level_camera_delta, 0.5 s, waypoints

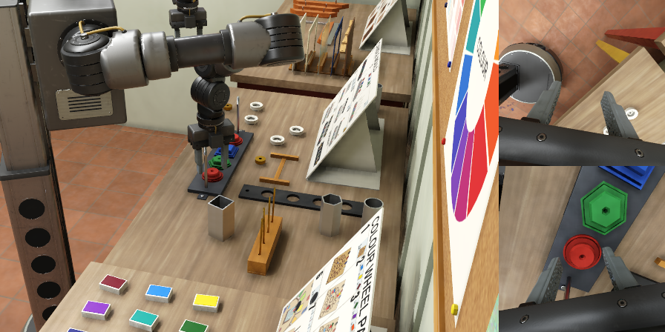R -83 815 1335, 0 100 0, 92 0 39, 56. L -180 678 1836, 1 100 0, 96 0 27, 56. Base. Camera 860, 1 52 85, 100 -2 0

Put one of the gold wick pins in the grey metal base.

R511393484 L500500500 B500500500
